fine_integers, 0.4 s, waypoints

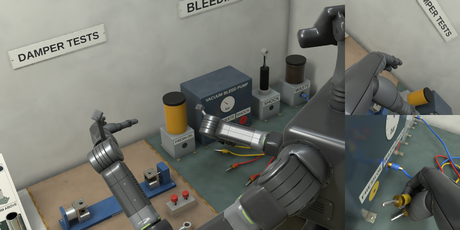R 534 -326 34, 37 -17 -92, -40 -92 1, 0, tips 12 58 100, 24 28 93, 7 46 63, -10 43 55, -22 42 50. L 589 142 387, 14 -97 -17, -96 -18 21, 96, tips 15 12 123, 21 -106 124, 4 -106 125, -13 -107 122, -28 -104 102. Base. Camera -274 889 1124, 55 -63 -54, -79 -61 -8
53368,-32623,3359,29264,-6001,6121,0,1204,5755,10049,2366,2764,9280,671,4626,6282,-1027,4283,5528,-2203,4212,5048,58871,14183,38658,15413,-10696,10745,9600,1502,1197,12309,2112,-10564,12424,398,-10618,12530,-1257,-10691,12154,-2815,-10436,10223,0,0,0

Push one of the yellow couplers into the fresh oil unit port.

53374,-32618,3366,29269,-6007,6112,0,2314,7146,8613,2457,2699,9186,658,4507,6184,-1037,4278,5503,-2168,4213,5061,58869,14169,38659,15417,-10710,10751,9600,1501,1194,12310,2112,-10563,12425,398,-10616,12531,-1257,-10692,12153,-2815,-10435,10223,-5,-5,-2
